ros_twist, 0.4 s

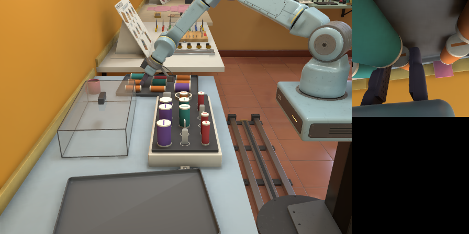R 704 -255 25, 54 -2 -84, 4 100 0, 25. Base. Camera 546 1113 514, 1 -90 -43, -100 -1 0

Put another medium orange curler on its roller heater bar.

twist: {linear: {x: -0.055, y: 0.104, z: 0.123}, angular: {x: 0.02, y: 0.41, z: 0.03}}
gripper: {position: 0.015}
cmd_vel: {linear: {x: 0.000, y: 0.000}, angular: {z: 0.000}}
